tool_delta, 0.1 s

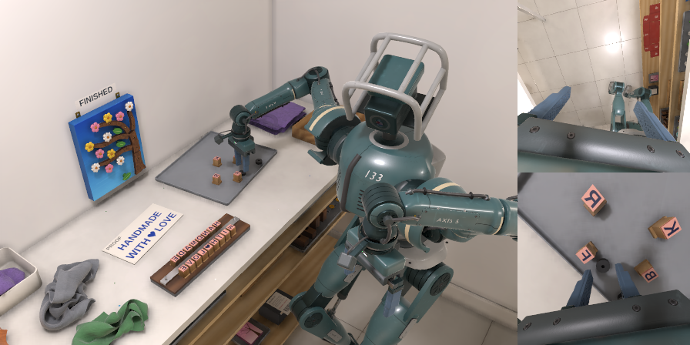R -77 1081 1535, 0 100 0, -56 0 83, 40. L 202 763 664, 0 100 0, -48 0 88, 110. Base. Camera 1927, -1 59 81, 100 1 0

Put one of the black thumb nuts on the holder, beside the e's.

R501499507 B500500500
